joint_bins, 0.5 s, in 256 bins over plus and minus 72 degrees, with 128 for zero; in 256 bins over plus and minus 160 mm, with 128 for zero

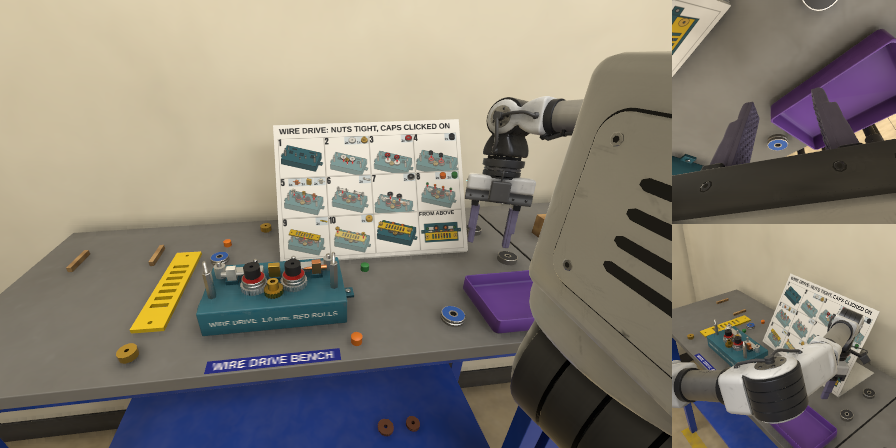R joints 73 110 -98 101 -60 89 52, 655 -169 82, -24 12 -96, -48 -88 1, 51. Torso joints 605. Base. Camera 143 184 412, 88 -9 -47, -11 -99 -1

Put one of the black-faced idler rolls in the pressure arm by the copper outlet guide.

126 126 120 105 134 118 165 119 128 128 128 128
